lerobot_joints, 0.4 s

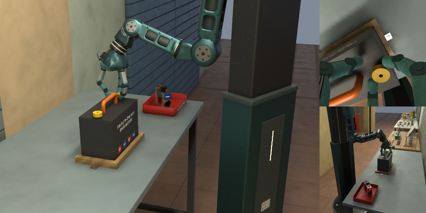R joints -30 -2 112 20 -76 150, 358 200 962, 0 0 -100, -49 -87 0, 38, tips 0 -27 152, 23 13 153, -25 15 153. Torso joints 841. Base. Camera -842 1039 1450, 71 -62 -35, -66 -75 0
{"j1.pos": -29.8, "j2.pos": -1.8, "j3.pos": 112.4, "j4.pos": 19.8, "j5.pos": -76.0, "j6.pos": 150.3, "grip.pos": 26, "thumb_x.pos": 0.0, "thumb_y.pos": -26.5, "thumb_z.pos": 152.1, "index_x.pos": 22.7, "index_y.pos": 13.1, "index_z.pos": 152.7, "middle_x.pos": -25.1, "middle_y.pos": 14.5, "middle_z.pos": 153.1, "t1.pos": 840.9, "forward.pos": 0.0, "left.pos": 0.0, "turn_left.pos": 0.0}

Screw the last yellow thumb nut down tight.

{"j1.pos": -30.6, "j2.pos": -7.7, "j3.pos": 118.5, "j4.pos": 19.2, "j5.pos": -75.7, "j6.pos": 151.1, "grip.pos": 24, "thumb_x.pos": 0.0, "thumb_y.pos": -26.6, "thumb_z.pos": 152.1, "index_x.pos": 22.5, "index_y.pos": 13.4, "index_z.pos": 152.7, "middle_x.pos": -21.6, "middle_y.pos": 12.5, "middle_z.pos": 152.6, "t1.pos": 840.9, "forward.pos": 0.0, "left.pos": 0.0, "turn_left.pos": 0.0}
